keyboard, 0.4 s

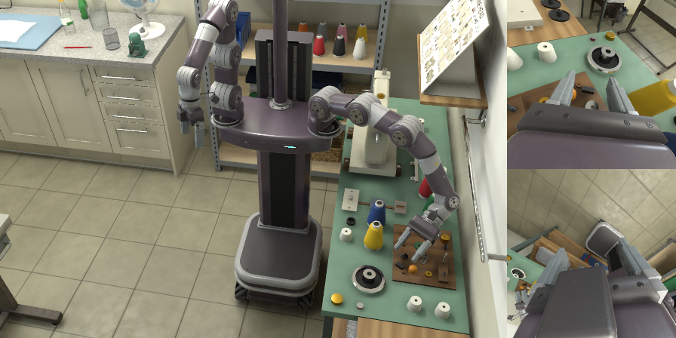R -257 1086 1375, -6 99 -12, -55 7 83, 94. L 446 1345 1054, -66 47 -59, -67 -3 74, 57. Base. Camera 1418, -3 67 74, 100 4 0

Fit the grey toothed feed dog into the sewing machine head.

L> d1 f3 w1 k1 e2 l1
